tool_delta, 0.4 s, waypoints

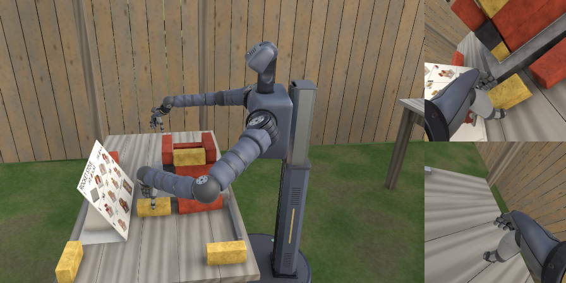R -337 842 1968, 0 100 0, -74 0 67, 72, tips 15 3 124, 21 90 125, 4 90 125, -12 91 122, -28 92 108. L -257 886 1264, 0 100 0, 13 0 -99, 64, tips 15 -7 125, 21 -87 126, 4 -85 126, -12 -85 122, -28 -85 109. Base. Camera 951, 0 43 90, 100 0 0

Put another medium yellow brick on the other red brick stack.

R500499500500500500501t500500500i500500500m500500500r500499500l500500500 L500500518501500500487t500495500i500504500m500510500r500509500l500508500 B500500500
